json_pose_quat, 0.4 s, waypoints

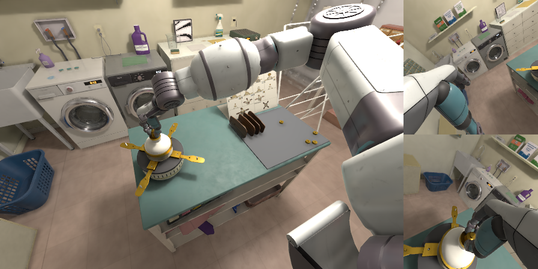R 640 -44 236, 0 0 -100, 90 43 0, 15, tips 22 41 153, 34 76 155, 8 77 154. L 454 476 558, 0 0 -100, -100 0 0, 119, tips 21 14 152, 30 -130 154, 6 -130 154. Base. Head -25 46. Camera 149 -35 687, 63 -29 -72, -42 -91 0
{"right": {"position": [0.640, -0.044, 0.236], "rotation": [0.001, -0.533, -0.846, 0.001], "gripper": 0.015, "thumb": [0.022, 0.041, 0.153], "index": [0.034, 0.076, 0.155], "middle": [0.008, 0.077, 0.154]}, "left": {"position": [0.454, 0.476, 0.558], "rotation": [0.001, -0.707, 0.707, -0.001], "gripper": 0.119, "thumb": [0.021, 0.014, 0.152], "index": [0.030, -0.130, 0.154], "middle": [0.006, -0.130, 0.154]}, "base": [0.000, 0.000, 0.000], "head": [-0.437, 0.804]}

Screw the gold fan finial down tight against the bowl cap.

{"right": {"position": [0.641, -0.043, 0.238], "rotation": [-0.004, -0.823, -0.568, 0.003], "gripper": 0.000, "thumb": [0.024, 0.065, 0.144], "index": [0.032, 0.063, 0.150], "middle": [0.008, 0.066, 0.149]}, "left": {"position": [0.454, 0.477, 0.558]}, "head": [-0.436, 0.804]}
